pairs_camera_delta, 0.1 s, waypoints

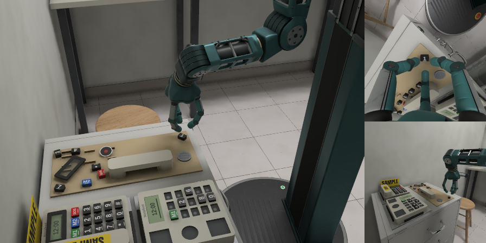R 2 5 1080, 1 82 58, 45 51 -73, 27, tips 0 -22 153, 18 11 153, -19 11 153. Base. Camera 696, 0 -81 -58

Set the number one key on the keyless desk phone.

position x=-2 y=+7 z=+7 rotation rx=+0.4 ry=+0.0 rz=+0.1 grip=-1 thumb thumb_x=+0 thumb_y=+0 thumb_z=+0 index index_x=+0 index_y=+0 index_z=+0 middle middle_x=+0 middle_y=+0 middle_z=+0 | base forward=+0 left=+0 turn_left=+0.0
